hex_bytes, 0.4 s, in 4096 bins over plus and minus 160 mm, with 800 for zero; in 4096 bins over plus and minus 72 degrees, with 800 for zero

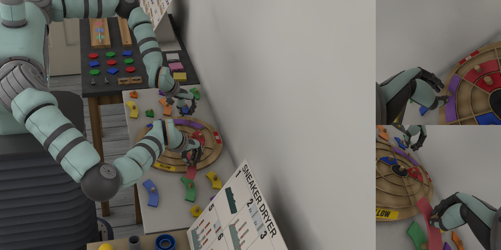R 36 977 1088, 6 100 1, 79 -6 61, 5, tips 13 31 105, 20 48 105, 5 49 105. L 21 984 1363, 3 100 2, -87 3 -49, 17, tips 12 -24 104, 20 -54 105, 5 -54 105. Base. Camera 1051, 2 61 79, 100 -3 0

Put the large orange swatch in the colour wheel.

AF0C5982A7AF7D97E6FFF80080080080080080080080080044F81F8007EB8107E0C93800800800800800800800800800800800800
